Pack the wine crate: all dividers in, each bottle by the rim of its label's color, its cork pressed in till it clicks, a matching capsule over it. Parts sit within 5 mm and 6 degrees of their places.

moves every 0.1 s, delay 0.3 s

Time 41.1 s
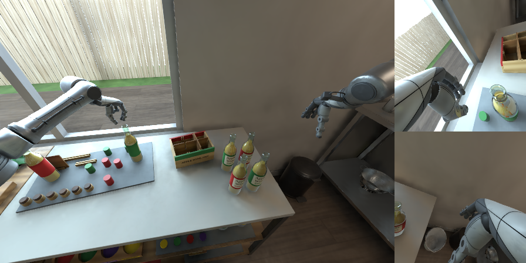C540 R610589366499600500521500598104t509490633i525612635m507613635r489613631e650549267 L398613405497600496457495410024t515469634i525429635m507430635r489456572e370574300

L442495493501488500500
L442495489501488501500
L444496485501488501500
L444495482501488500500
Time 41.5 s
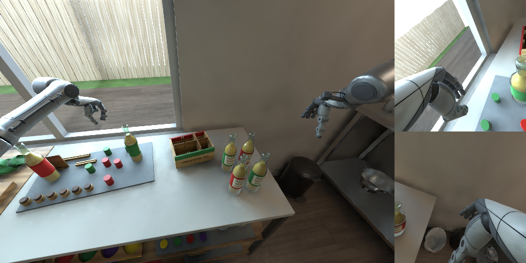C540 R610589366499600500522500598104t509490633i525612635m507613635r489613631e650549267 L373612404499600496471496404024t515469634i525429635m507430635r489456572e365570295

L445496478501488500500
L447495475501488501500
L449496471501488501500
L450496468501488500500
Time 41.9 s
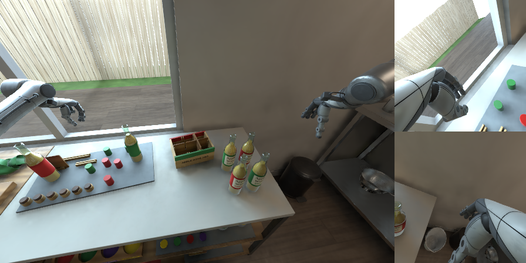C540 R610589366499600500521500598104t509490633i525612635m507613635r489613631e650549267 L350611399500600497488497401024t515469634i525429635m507430635r489456572e361568289

L453496465501488500500e486489475
L455500463501488500500e487492473
L456507463501487500500e489495474
L460520467501488500500
